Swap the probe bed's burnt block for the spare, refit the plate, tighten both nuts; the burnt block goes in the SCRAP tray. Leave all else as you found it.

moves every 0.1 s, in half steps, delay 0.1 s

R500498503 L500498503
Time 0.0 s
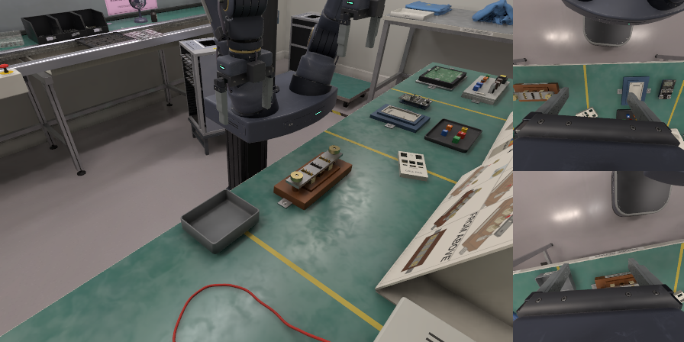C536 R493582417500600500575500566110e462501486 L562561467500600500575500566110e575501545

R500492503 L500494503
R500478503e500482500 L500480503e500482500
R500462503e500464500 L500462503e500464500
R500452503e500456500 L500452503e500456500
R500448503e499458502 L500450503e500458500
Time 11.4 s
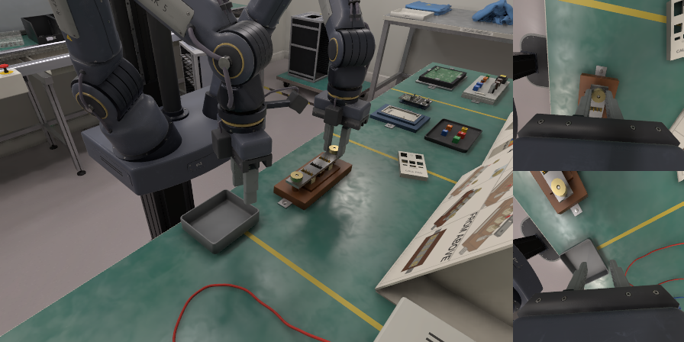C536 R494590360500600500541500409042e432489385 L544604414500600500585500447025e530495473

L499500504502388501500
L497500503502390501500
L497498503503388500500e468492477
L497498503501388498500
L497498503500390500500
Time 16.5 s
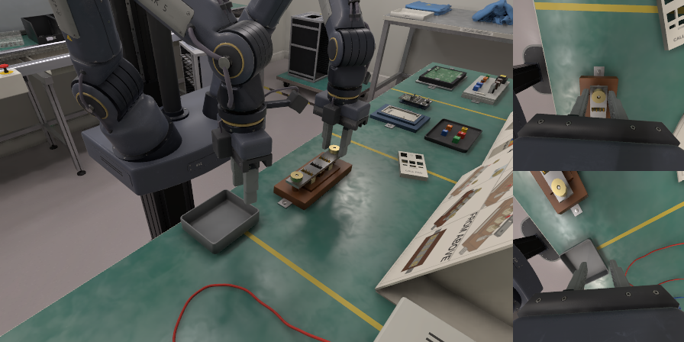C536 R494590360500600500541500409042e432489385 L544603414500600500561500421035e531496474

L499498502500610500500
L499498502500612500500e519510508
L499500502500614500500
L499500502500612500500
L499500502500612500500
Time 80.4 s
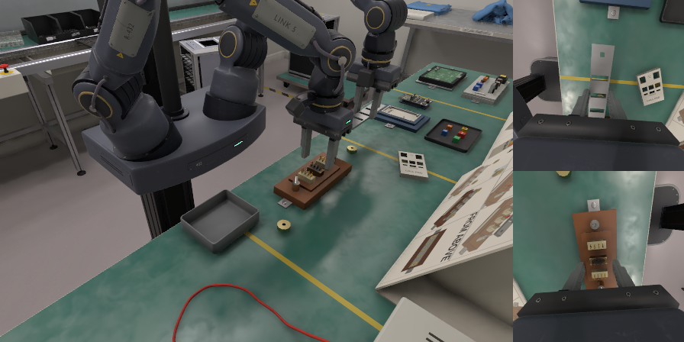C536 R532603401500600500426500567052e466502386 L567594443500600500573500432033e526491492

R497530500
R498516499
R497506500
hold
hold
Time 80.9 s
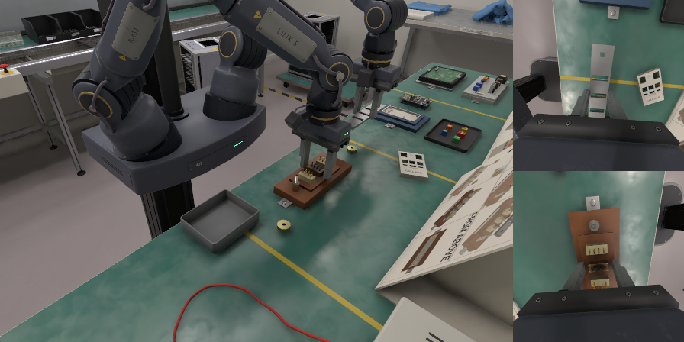C536 R532608401500600500426500568052e469505386 L567594443500600500573500432033e526491492

R497498500500500500472
hold
hold
hold
hold
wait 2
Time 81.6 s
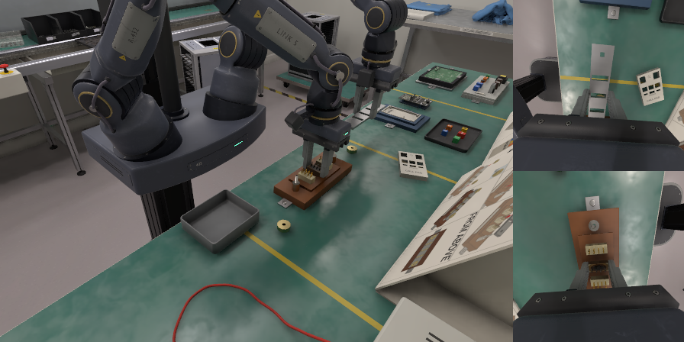C536 R531608401500600500426500568035e469505386 L567594443500600500573500432033e526491492

hold
R500492500
R497482500
R497464500
R493448497
R473442483
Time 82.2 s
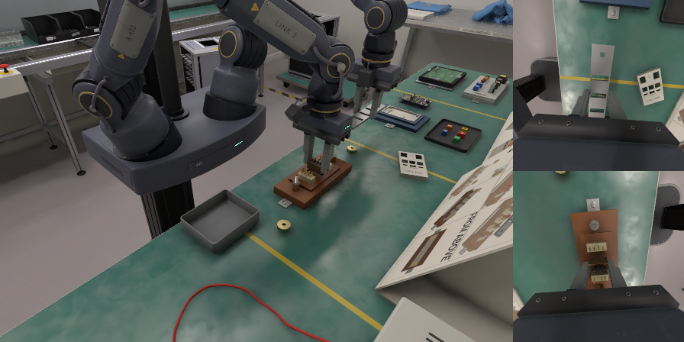C536 R532603401500600500426500568035e467503386 L567594443500600500573500432033e526491492

R448448466
R429468451
R419488445
R414498444
R411500442
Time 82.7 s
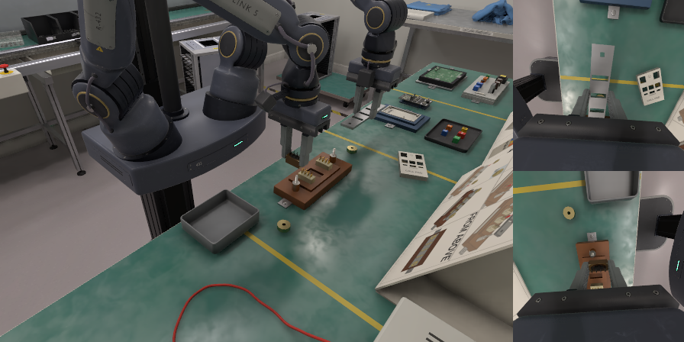C536 R516594389500600500426500568035e451496382 L567594443500600500573500432033e526491492

R412500440
R412500440
R414498441
R416500445
R423514449
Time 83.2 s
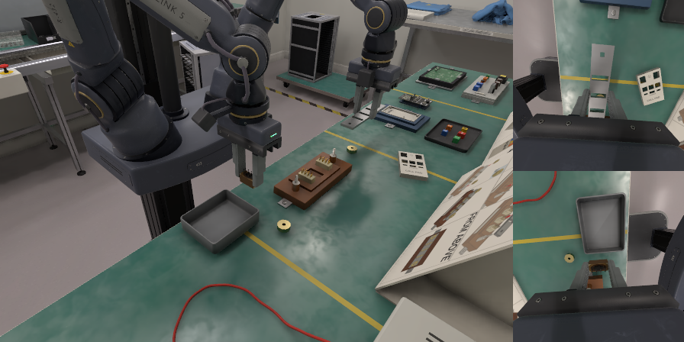C536 R493595373500600500426500568035e431491380 L567594443500600500573500432033e526491492

R435526456
R460534473
R480534489
R496522499
hold
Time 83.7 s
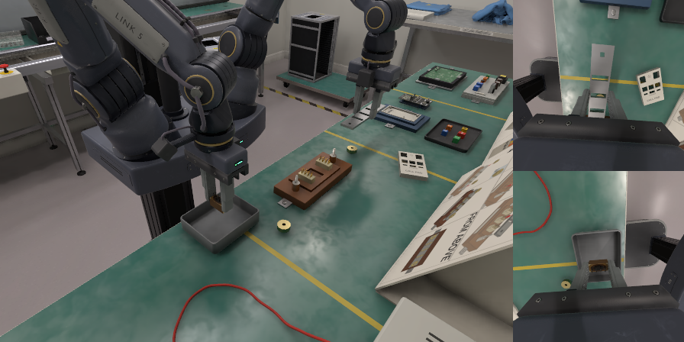C536 R482602365500600501426499568035e424491378 L567594443500600500573500432033e526491492

hold
R499498502
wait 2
R497518503
R499536504498498499500
R499542504
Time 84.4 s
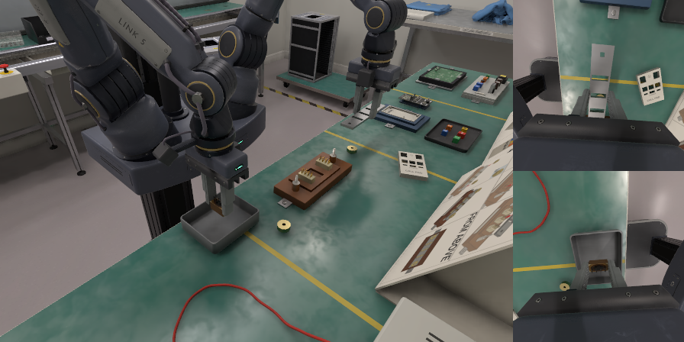C536 R482605366500600500426500567035e426492378 L567594443500600500573500432033e526491492

R499538502
R499526502
R499514502500500500512
hold
hold
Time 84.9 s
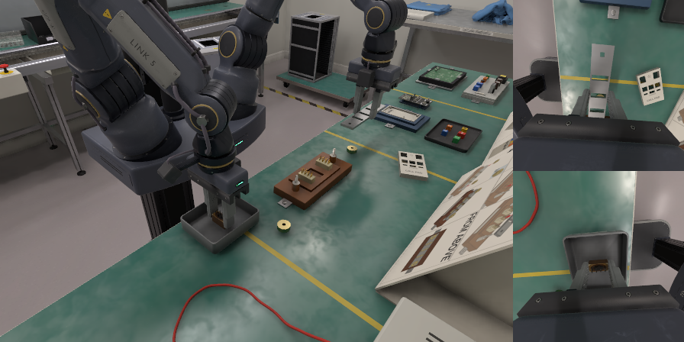C536 R482612366500600500426500567035e431494374 L567594443500600500573500432033e526491492

hold
hold
hold
hold
hold
R499488502
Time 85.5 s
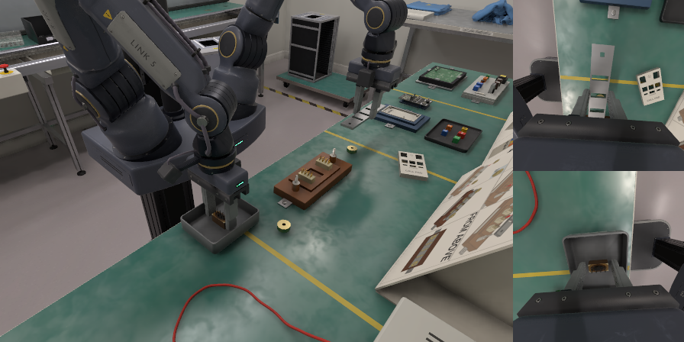C536 R482613366500600500426500567047e431494374 L567594443500600500573500432033e526491492

R497472500
R498450499
R498438493500504500509
R489440466500518500500
R478452434500532500500
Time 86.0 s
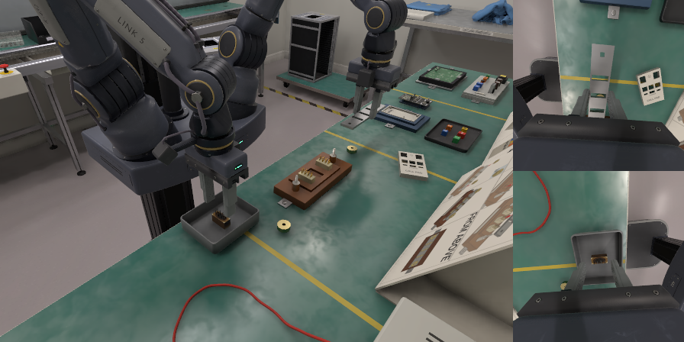C536 R481602364500600500428500569047e425492378 L567594443500600500573500432033e526491492

R472474411500542500500
R469492401500546500500
R469500398500548500500
R469500398500548500500
R469498398500548500500
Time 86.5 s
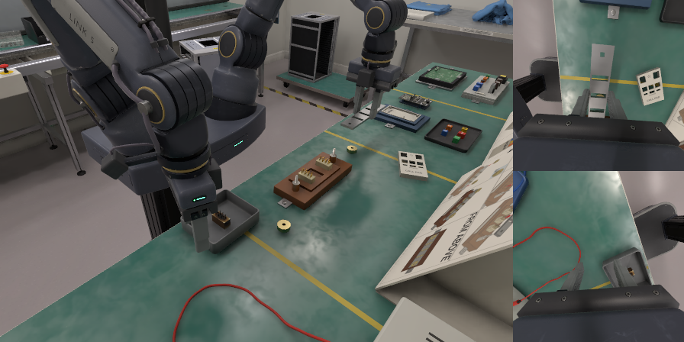C536 R474597339500600500461500592056e421492376 L567594443500600500573500432033e526491492

R470498399500546500500
R467498397497548500500
R469500398497548500500
R469498398500548500500
R470498399500548500500
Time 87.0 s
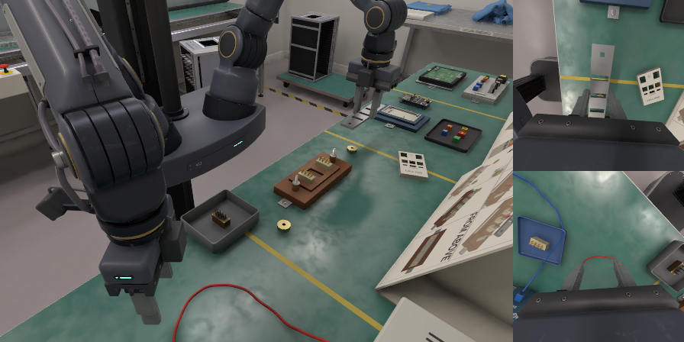C536 R467597311500600500504500600056e425498367 L567594443500600500573500432033e526491492

R470498399498548499500
R471500402498546499500
R469506404500546500500
R473512412499542502500
R482524442497528500500
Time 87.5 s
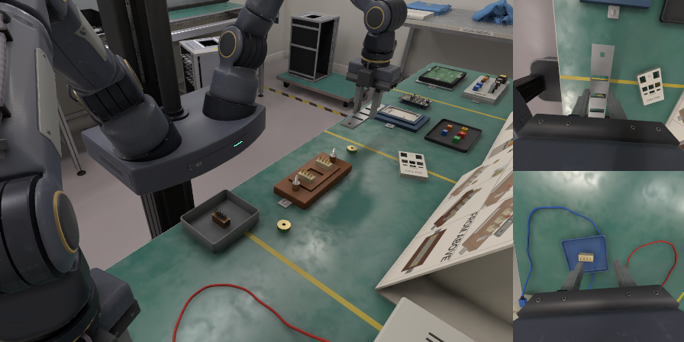C536 R460598287500600501543499590056e431511354 L567594443500600500573500432033e526491492

R490530474498514499500
R496520492
hold
hold
R500500503
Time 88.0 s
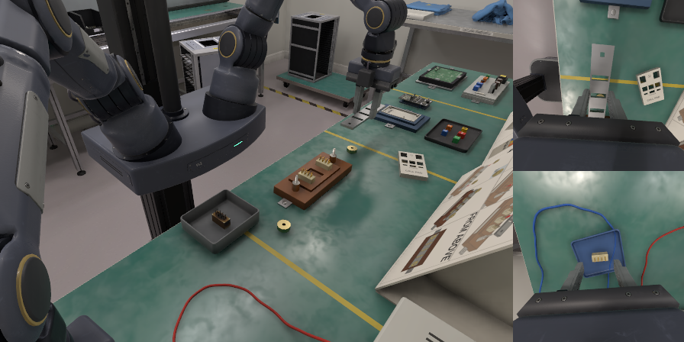C536 R458603278500600500555499584056e432519348 L567594443500600500573500432033e526491493

hold
R500498503
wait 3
R500496503
hold
hold
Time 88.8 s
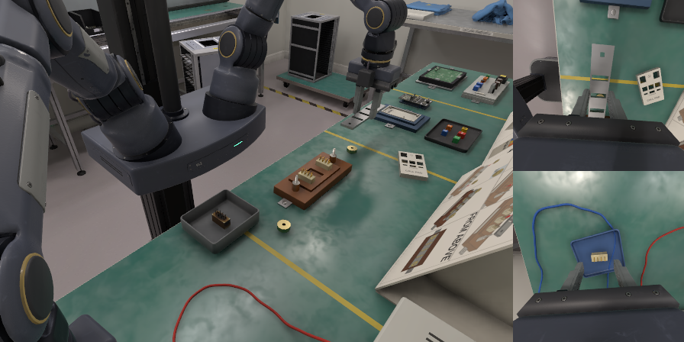C536 R458603278500600500555500584056e433519348 L567594443500600500573500432033e526491492

hold
R498512506
R498526509499500502500
R498536506
R499538504
